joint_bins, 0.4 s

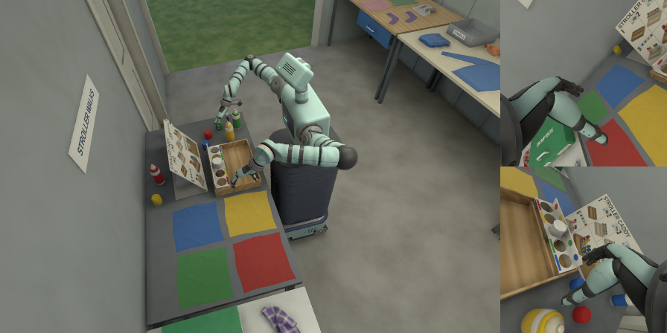R joints 53 87 -48 131 88 -61 47, 425 -230 211, 1 0 -100, 84 54 1, 74, tips 12 -4 105, 18 83 106, 3 82 106. L joints 29 125 -9 117 128 -66 49, 413 379 397, 0 0 -100, -100 0 0, 81, tips 13 10 103, 18 -89 104, 3 -90 105. Torso joints 271. Base. Camera 497 1088 1356, -10 -63 -77, -97 24 -7

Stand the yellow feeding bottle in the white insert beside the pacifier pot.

99 175 132 147 103 159 158 235 128 128 128 128 128 128 128 128 128 126 128 130 128 128 128 128 255 128 128 128 128 128 128 128 128 128 128 128 128 128
